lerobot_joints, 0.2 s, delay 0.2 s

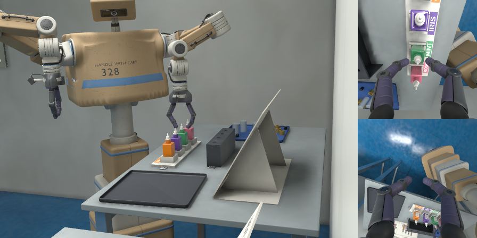R joints 140 54 -122 139 -76 25 14, 269 -327 1071, 0 0 -100, -92 40 0, 23, tips 0 -20 146, 0 20 146. L joints 110 17 -116 121 -63 6 -118, 308 155 963, 0 0 -100, -64 -77 0, 35, tips 0 26 146, 0 -26 146. Torso joints 557. Base. Camera 1822 -567 1357, -88 41 -21, 43 90 -5
{"right_j1.pos": 139.8, "right_j2.pos": 54.1, "right_j3.pos": -122.2, "right_j4.pos": 139.3, "right_j5.pos": -75.6, "right_j6.pos": 24.6, "right_j7.pos": 14.0, "right_grip.pos": 18, "right_thumb_x.pos": 0.0, "right_thumb_y.pos": -19.9, "right_thumb_z.pos": 146.4, "right_index_x.pos": 0.0, "right_index_y.pos": 19.7, "right_index_z.pos": 146.2, "left_j1.pos": 110.1, "left_j2.pos": 16.6, "left_j3.pos": -115.9, "left_j4.pos": 121.3, "left_j5.pos": -63.4, "left_j6.pos": 5.7, "left_j7.pos": -118.1, "left_grip.pos": 28, "left_thumb_x.pos": 0.0, "left_thumb_y.pos": 26.0, "left_thumb_z.pos": 145.7, "left_index_x.pos": 0.0, "left_index_y.pos": -25.6, "left_index_z.pos": 146.4, "t1.pos": 557.1, "forward.pos": 0.0, "left.pos": 0.0, "turn_left.pos": 0.0}

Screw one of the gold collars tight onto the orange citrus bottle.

{"right_j1.pos": 139.7, "right_j2.pos": 54.0, "right_j3.pos": -122.2, "right_j4.pos": 139.3, "right_j5.pos": -75.5, "right_j6.pos": 24.6, "right_j7.pos": 14.2, "right_grip.pos": 18, "right_thumb_x.pos": 0.0, "right_thumb_y.pos": -19.9, "right_thumb_z.pos": 146.4, "right_index_x.pos": 0.0, "right_index_y.pos": 19.7, "right_index_z.pos": 146.2, "left_j1.pos": 116.0, "left_j2.pos": 23.0, "left_j3.pos": -114.6, "left_j4.pos": 125.6, "left_j5.pos": -65.3, "left_j6.pos": 10.7, "left_j7.pos": -105.3, "left_grip.pos": 28, "left_thumb_x.pos": 0.0, "left_thumb_y.pos": 25.9, "left_thumb_z.pos": 145.5, "left_index_x.pos": 0.0, "left_index_y.pos": -26.6, "left_index_z.pos": 146.4, "t1.pos": 557.3, "forward.pos": 0.0, "left.pos": 0.0, "turn_left.pos": 0.0}
